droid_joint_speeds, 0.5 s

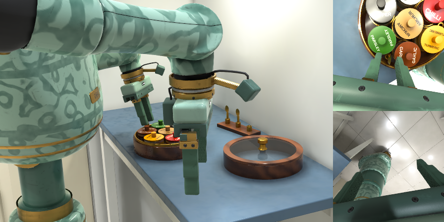R joints 80 59 -97 114 -130 93 -151, 386 -277 224, 0 0 -100, 0 -100 0, 110. L joints -32 2 44 122 67 -104 -16, 155 436 73, 25 -5 -97, -24 -97 -1, 29. Torso joints 519. Base. Camera 478 -1023 550, -17 94 -29, 99 16 -5

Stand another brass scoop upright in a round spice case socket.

[0.00, 0.00, 0.00, 0.00, 0.00, 0.00, 0.00, 0.00, 0.37, 0.37, -0.12, -0.13, 0.17, -0.41, 0.53, 0.74, 0.000, 0.000, 0.000, 0.000]
